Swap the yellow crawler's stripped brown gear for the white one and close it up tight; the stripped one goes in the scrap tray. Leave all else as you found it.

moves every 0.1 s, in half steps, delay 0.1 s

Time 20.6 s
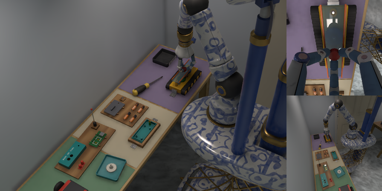C545 R532812609500600500545500411019t500482646i515510647m486508646e536688555

R500498500500478500500
R500498500500476500500
R500498500500470500500i480486487
R500498500500462500500
R500498500500452500500
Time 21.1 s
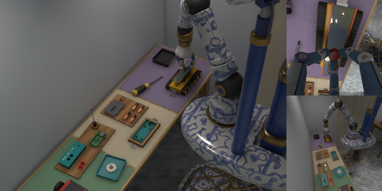C545 R532812609500600500564500423019t500482646i516510647m486508646e538688556

R500498500498442501500
R500498500498426501500
R500498500501414502500t500517491i478485486m521489487
R498498501501404502500t500520489i476483483m524487484e532494511
R498498501498398501500t500522488i473482481m526486482
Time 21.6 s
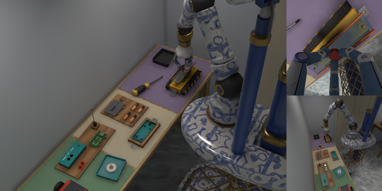C545 R532812609500600500597500476019t500482646i516510647m486508646e542687557

R498498501498392501500t500522487i472481479m527484480
R497498499501390502500
R497498499501392502500t500522488
R497498499499392503500
R497498499498392501500
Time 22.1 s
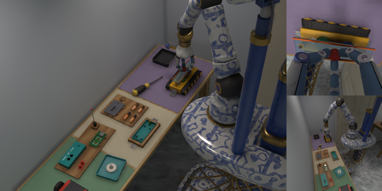C545 R532812609500600500575499566019t500483646i515510646m486509646e550686560

R496498500498392501500e533502513
R496498500499392503500
R497498499499394503500
R496498497501394502500i474480480m528485480
R496498497500392500500
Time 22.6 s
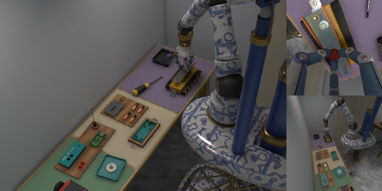C545 R532812609500600500488500599019t500483646i515510646m485508646e558687563

R496498497498392501500
R496498497498402501500
R496498495498436501500
hold
R496498495500496500500
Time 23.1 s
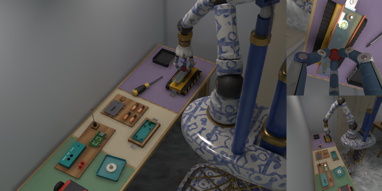C545 R532812609500600500423500563019t500482646i515509646m485508646e564688566

hold
hold
R500500500500500500500m529486479
hold
hold
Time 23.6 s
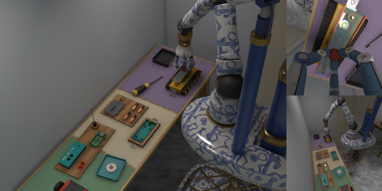C545 R532812610500600501422500562018t500482646i515509646m486508646e564688566

Rm528486480
R500500500500500500500
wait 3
Rt500522488i474482482m526486482
R498498496500508500500t500511495i487490493m513493493
R496498495498516501500t500499500i499500500m501500500
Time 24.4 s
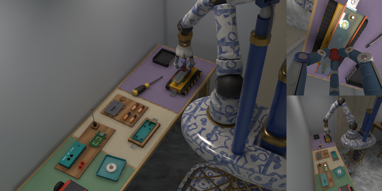C545 R532812610500600501422500563018t500482646i516509646m486508646e564688566

R496498495498532501500i501500500m499500500
R498498496500552500500t500499500i501501500m499500500
R499498498499582498500t500499499i502501499m500500499
R502500499499608498500t500497500i503502500m499500499
R502498499500620500500t500497500i503502500m499499499
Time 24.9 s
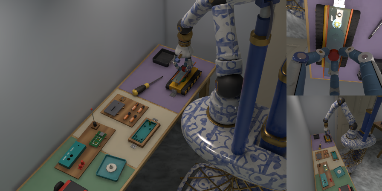C545 R532811609500600500452500587024t500479647i517510647m483511647e560687564

R502498499502620499500t500499500m499499499
R500498500499620498500m499499499
R500498500499620498500e473498491
R500498500499622498500
R502500499502622499500m501500500
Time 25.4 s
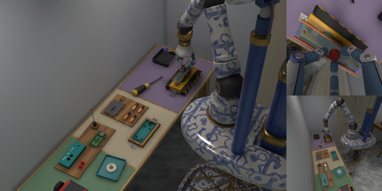C545 R532811609500600500554500584029t500477646i520511647m481511646e552686561

R500500500502620499500m499501501
R500500500499620498500t500499500
R500500500499622498500
R500502500501622497500m499501500
R502500499502620499500e472504489
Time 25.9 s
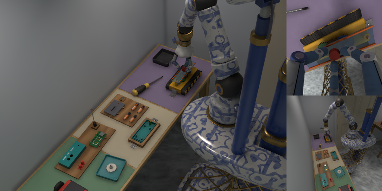C545 R532811609500600499600500490030t500477646i520511647m481511647e544686558

R502500499502612499500
R503500501500574500500
hold
R500500500499504498500
R500500500
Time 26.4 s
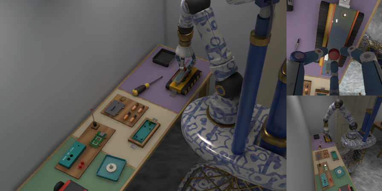C545 R532811609499600500565500424030t500477646i520511647m480512646e538687556

hold
Rt500502500i497499500m502498500
R500500500500498500500t500505500i496497500m504497500
R500500500500496500500i496497500
R500500500500490500500t500505500i495497500m504498500
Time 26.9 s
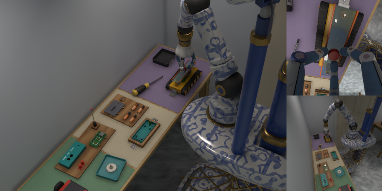C545 R532811609500600500566500425026t500479646i518511647m482511647e538688556

R500500500501484502500t500499500i498499500m502499500
R500500500501468502500t500504498i494497497m506497497
R500500500500448500500t500509496i489493493m511494494
R500500500500420500500t500511495i488491492m513493493
R500498500500398500500i488491493
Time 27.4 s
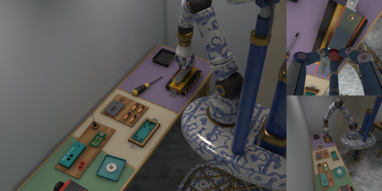C545 R532811609500600500582500442021t500481646i515510647m484508646e540687557

R499498498499386503500t500510495i488490493m513494493
R499498498499384503500t500511495i487490492m514494493e539496512
R500498500500382500500m514493493
R500498500500382500500
R499498498498384501500
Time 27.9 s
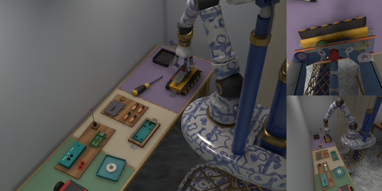C545 R532811609500600500593500536020t500482646i515509646m485509646e547686559

R499498498499384503500
R499498498499384503500
R499498498501384502500e537502513
R499498498500384500500
R499496498498384501500
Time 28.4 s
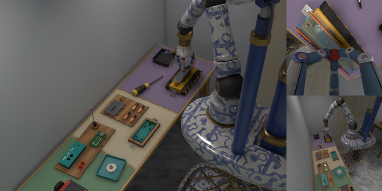C545 R532811609500600500515500599020t500482646i515510646m485509646e556686562

R499498498498384501500i487488492
R499498498499384503500
R499496498501384502500
R499496498500384500500
R499498498500382500500
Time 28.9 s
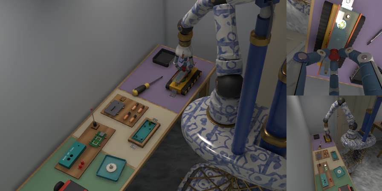C545 R532811609500600500422500563020t500482646i515509646m484508646e564688565

R499498498498384501500e541512516
R499496498499382503500
R500496500501384502500i488489492m515495493
R500496500501384502500
R499496498500384500500
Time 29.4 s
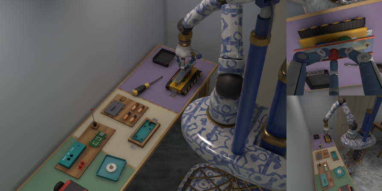C545 R532811609500600500407500463020t500481646i515508646m485508646e573691569

R500496500500382500500
R500496500501384502500i486490492m512493493e542522517
R500496500501384502500
R500496500501392502500
R500496500500428500500
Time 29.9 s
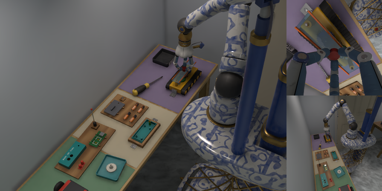C545 R532811609500600500485500401020t500481646i516508647m486509646e583696573

hold
hold
hold
R498496501500506500500t500506498i492494496m506496497
R498496501500514500500t500501500i499500500m501500500
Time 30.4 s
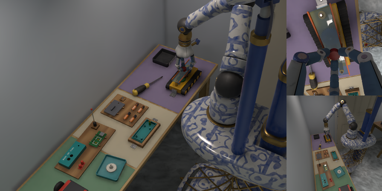C545 R532811609500600500517500401020t500481646i516508647m486509646e585698575

R500496500500532500500t500499500i501500500m499500500
R500498500500552500500t500498500i501501500m498500500
R500498500500582500500t500498499i501501499m498500499e479484488
R500500500500606500500t500497499i501502499m498501499
R502500499499618498500t500499500i501501499m498501500
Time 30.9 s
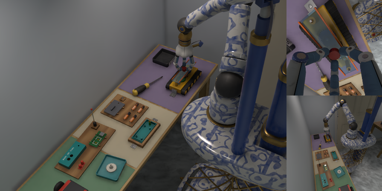C545 R532811609500600500479500402025t500479646i519509647m484510646e582695573

R502498499499620498500t500499500i502501500m498501500
R500498500499620498500i501501500m498501500
R500498500500620500500t500499500m498501500
R500500500500622500500e469486486
R502500499499620498500m499500501
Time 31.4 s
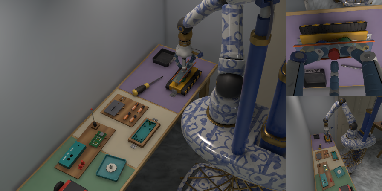C545 R532811609500600500404500471029t500477646i520511646m481512646e572690568

R500500500499620498500
R500500500499618498500
R500500500500620500500
R500500500500620500500
R500500500499620498500
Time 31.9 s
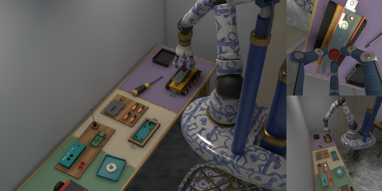C545 R532811609500600500430500571030t500477646i520511646m480512647e563687565

R500500500499620498500e472496489
R500500500499620498500
R502500499499620498500
R500500500501620497500
R500500500502620499500
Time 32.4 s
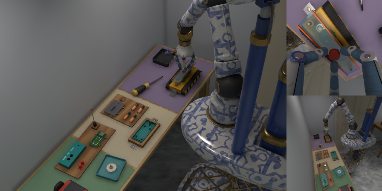C545 R532811609500600499530501596030t500477646i520511646m480512647e555686562

R502500499502620499500
R502500499499620498500e473500491
R500500500499620498500
R500502500499618498500
R499502498502618499500
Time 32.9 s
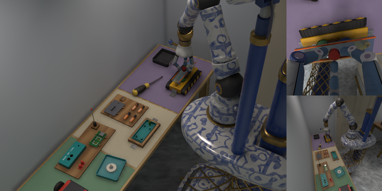C545 R532811609500600500598500518030t500477646i520511646m480512647e547686559

R500500500502614499500
R500500500500572500500
R500500500499530498500
hold
hold
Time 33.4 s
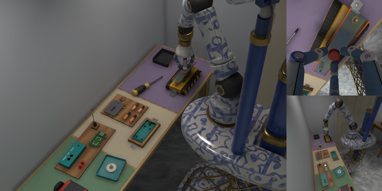C545 R532811609500600500584500446030t500477646i520511646m480512647e540687557

R500500500500496500500t500502500i498499500m503498500
R500500500500494500500t500504500i496498500m505497500
R500500500500490500500
R500500500500484500500t500504501i496498500m505497500
R500498500501468502500t500499500i496498500m501499499
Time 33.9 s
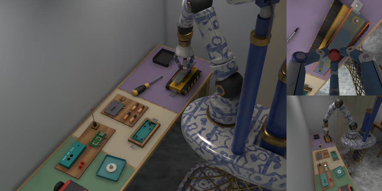C545 R532811609500600500586500449024t500480646i518510647m483510647e540687557

R500498500501448502500t500503499i495497498m506497497
R500500500500418500500t500508496i490493494m512494494
R500500500500394500500t500510496i488491493m514494493e533498513
R500498500498384501500t500511495i488491492m515493492
R500498500499380503500i487490492m515493492
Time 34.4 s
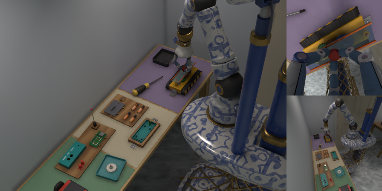C545 R532811609500600500600500505020t500481646i515510646m485508646e545686558

R500498500499378503500
R500498500501380502500
R500498500500380500500
R499498498500378500500
R499498498499378503500e538502515
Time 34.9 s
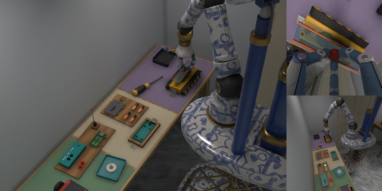C545 R532811609500600500543500590020t500481646i515510646m485508646e553686561

R499498498499380503500
R499498498498380501500i488489492m515493492
R499498498500380500500
R499498498501380502500
R499498498499378503500e541510516
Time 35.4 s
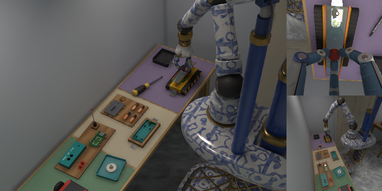C545 R532811609500600500440500580020t500481646i515510646m485508646e561687565

R499498498498380501500
R499498498500380500500
R499498498501378502500
R501498497501380502500e543516515
R501498497500380500500
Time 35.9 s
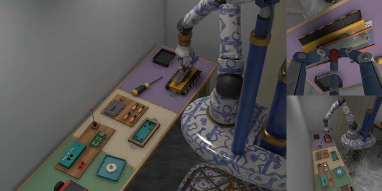C545 R532811609500600500401500485020t500481646i516509646m485508646e571690569

R502496499500380500500
R500498500500380500500
R500498500501378502500t500511495i488489493
R500496500501378502500
R500496500500386500500e542528517
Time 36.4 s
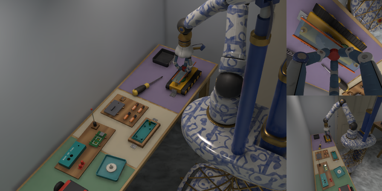C545 R532811609500600500467500406020t500481646i516509646m485509646e581695573

R501498502500426500500
hold
hold
hold
R500500500500500500500
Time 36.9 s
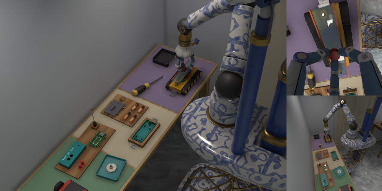C545 R532811609500600500521500402020t500482646i517509646m486509646e587699575

Ri486490492m513492493
hold
hold
R500500500500500500500
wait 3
R500498500500506500500t500507497i490493495m509494496
R501496502500516500500t500502499i497498499m503498499
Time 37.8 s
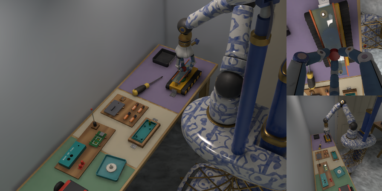C545 R532811609500600500521500402020t500481646i517508646m486509646e587699575

R500496500500534500500t500499500i501500500m499500500
R500498500500552500500t500499500i501501500m499500500
R500500500500582500500t500498500i501501500m499500500
R500498500500606500500t500498500i501502500m498501500
R500498500499618498500m498501499
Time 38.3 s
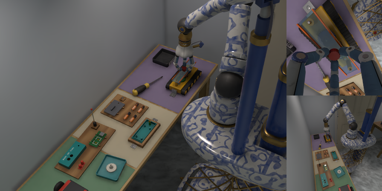C545 R532811609500600500473500404025t500479646i519509647m484510647e583696573

R500498500499620498500i501501499m498501499e466482485
R500498500500620500500m497501500
R502498499500622500500t500499500i501501500
R500500500499620498500
R500500500499622498500
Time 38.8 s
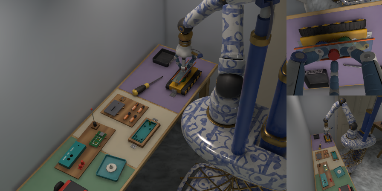C545 R532811609500600500402500478029t500477646i520511646m481512646e573690569

R500500500500622500500
R502500499500622500500m499500500
R500500500499620498500
R500500500499620498500e471494490
R500500500500620500500
